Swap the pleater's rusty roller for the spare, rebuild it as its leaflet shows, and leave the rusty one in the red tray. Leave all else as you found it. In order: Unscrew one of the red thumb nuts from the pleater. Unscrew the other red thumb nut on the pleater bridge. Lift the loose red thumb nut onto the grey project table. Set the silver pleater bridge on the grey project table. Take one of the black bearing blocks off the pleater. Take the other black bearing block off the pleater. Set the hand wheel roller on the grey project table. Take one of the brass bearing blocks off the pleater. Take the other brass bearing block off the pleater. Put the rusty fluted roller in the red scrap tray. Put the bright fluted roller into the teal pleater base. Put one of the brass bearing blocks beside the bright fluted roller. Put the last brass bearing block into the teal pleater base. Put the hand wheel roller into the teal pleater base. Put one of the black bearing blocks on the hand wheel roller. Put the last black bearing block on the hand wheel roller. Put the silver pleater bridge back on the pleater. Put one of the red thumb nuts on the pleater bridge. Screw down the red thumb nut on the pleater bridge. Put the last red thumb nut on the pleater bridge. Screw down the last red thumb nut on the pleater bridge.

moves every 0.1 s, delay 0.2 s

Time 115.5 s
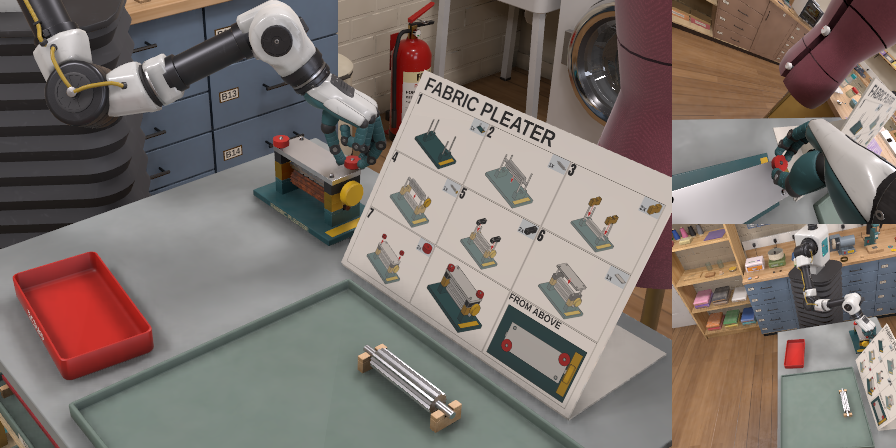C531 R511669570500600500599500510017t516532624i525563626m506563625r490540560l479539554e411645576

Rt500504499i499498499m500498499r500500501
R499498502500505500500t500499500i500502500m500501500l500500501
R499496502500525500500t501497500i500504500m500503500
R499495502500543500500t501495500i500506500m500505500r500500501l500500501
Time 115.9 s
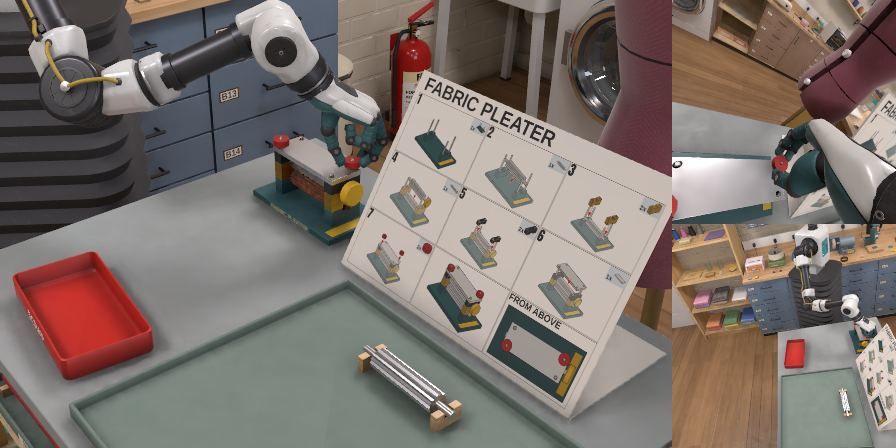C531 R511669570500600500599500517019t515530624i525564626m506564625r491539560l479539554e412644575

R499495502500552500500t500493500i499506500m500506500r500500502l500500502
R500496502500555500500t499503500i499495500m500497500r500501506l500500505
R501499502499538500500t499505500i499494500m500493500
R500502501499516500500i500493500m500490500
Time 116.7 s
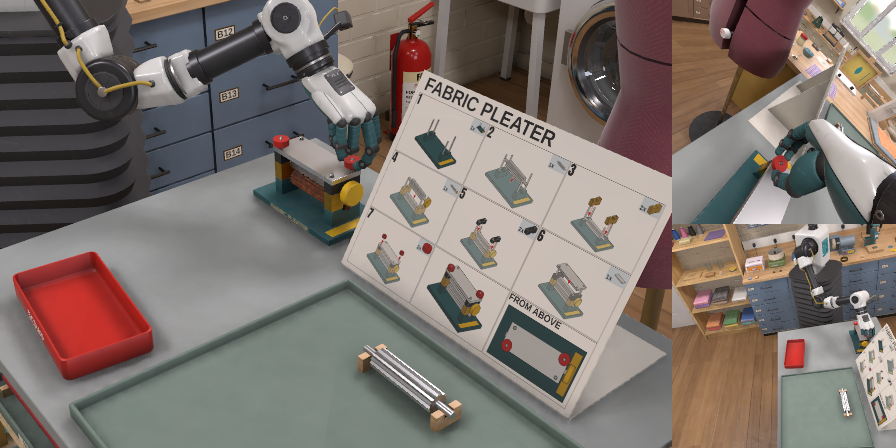C531 R511669570500600500578500437021t515530625i524565625m506566625r491540566l478539559e418651596

R499499501500498500500t502518494i498488497m500490497
R499499501500481500500t502513496i498491498m500493498r500500497l501501497
R499498501500460500500t502511497m500494498r500500497
R498498501500448500500t501513496m500494498l500500498
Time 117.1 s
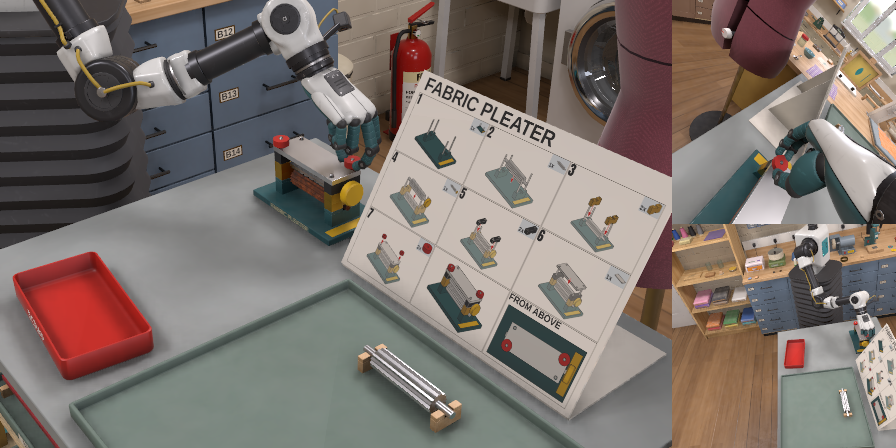C531 R511669570500600500581500441017t515531624i524564625m506564625r490540563l479539557e418651595

R498499501500445500500t501516495i499490497m500493497r500500497l500500498
R499498501501458500500t501518494i499489497m500492497l500500498
R499498501501480499500r500501497l500501498
R499498502t500509498i499495499m500496499r500500499l500500499
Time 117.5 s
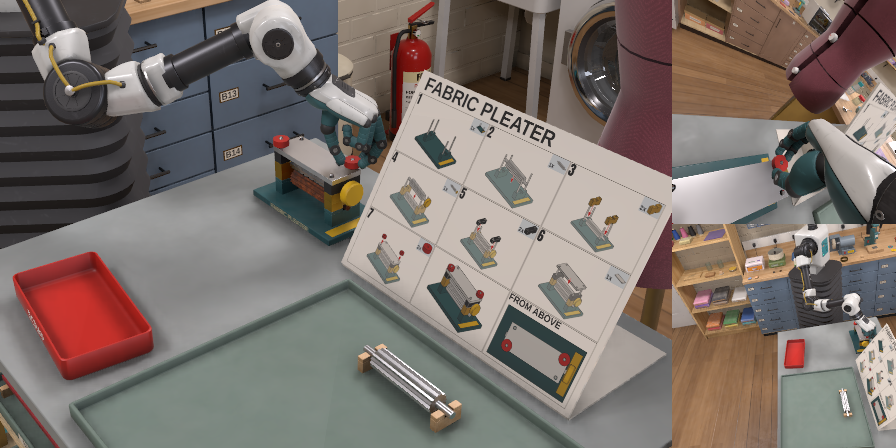C531 R511669570500600499599501515017t516532624i524564626m506563625r490540559l478540554e412644575

Rt500501500i499501500m500501500r500500502l500500501
R499497502500512500500t500498500i499503500m500502500r500500502
R499496502500533501500t500496500i500505500m500504500
R499495502500548500500t500494500i500506500m500505500r500500502l500500502
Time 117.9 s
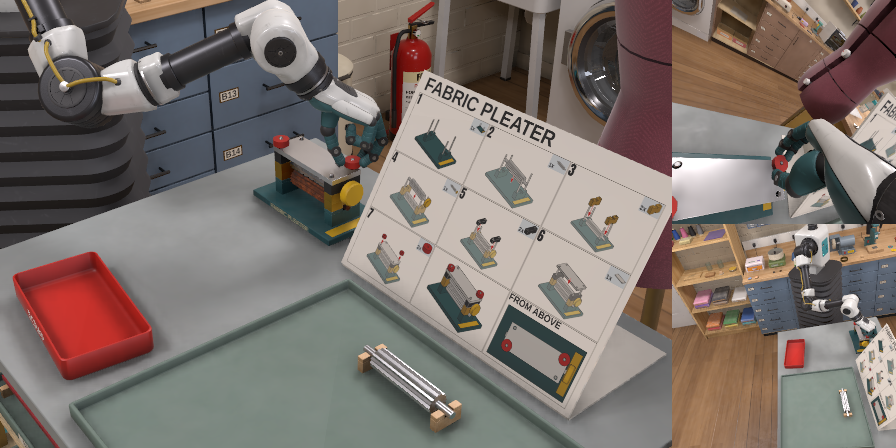C531 R511669570500600500598500518020t515530624i524565626m506564625r490540560l478540553e411644574

R500495502500555500500i500504500m500505500l501498503
R500497502499550500500t500505500i500494500m501496500r500500506l501499505
R500500502499530500500t500505500i500494500m501490500
R500502500t500505500i500493500m500493500r500500503
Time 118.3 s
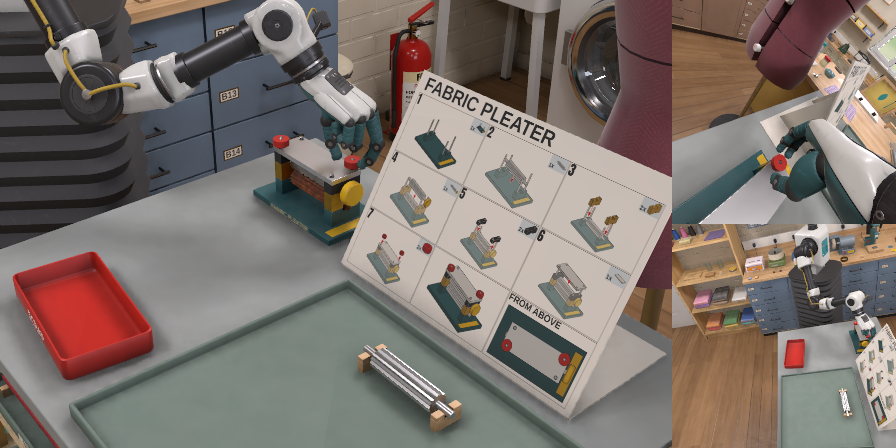C531 R511668571500600501587501451031t515525624i524571626m506570625r490540562l479539556e415650588

Rt500504500i499499499m500501499l500500501
R498500501t500502499i499497499m500498499
Rt501510497i499494498m500494498r500500498l500500499
Rt501514496i499491498m499490497r500500497l501500497
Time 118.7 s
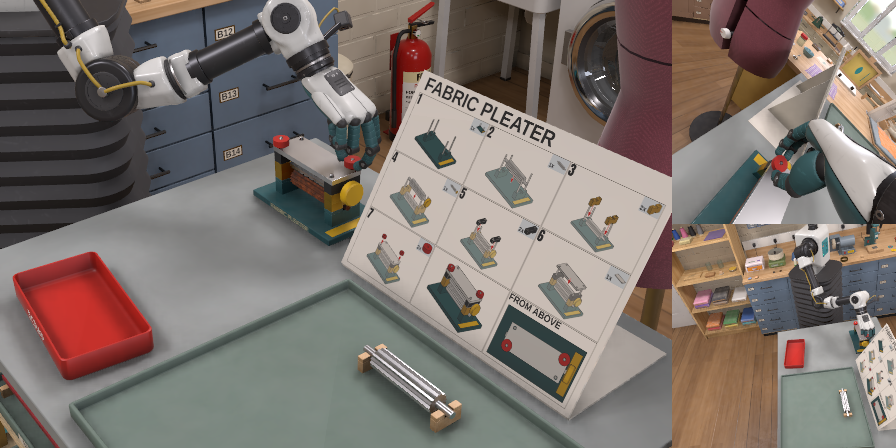C531 R511669570500600500578500437021t515530624i524565626m507566625r490540566l479539559e418651595

R499499501500493500500t501515495i499490497r500500497
R499499501500473500500t502517495i498490497m499490496r500500497l501500497
R498499500500454500500t502518494i498489497r500500497
R498498500500446500500t502516495i498491498m500492497r500500497l500500498
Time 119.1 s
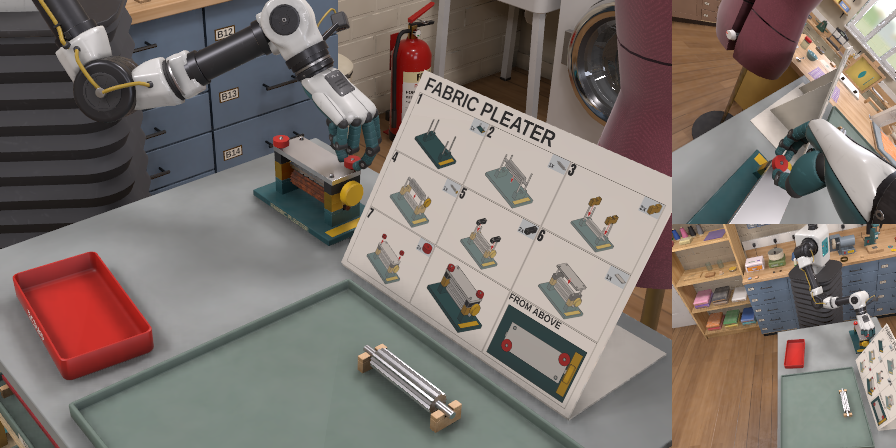C531 R511669570500600500587500451017t515531624i524564625m505563625r490540563l479539556e416651591

R498498501500448500500t501518494i498490497m501491497r500500497l500500498
R499498501501466499500t500517494i498489496l500500498
R499498502501487499500t500514495i499491497m500493497r500500498
Rt500506499i500497500m499497499r500501500l501500500
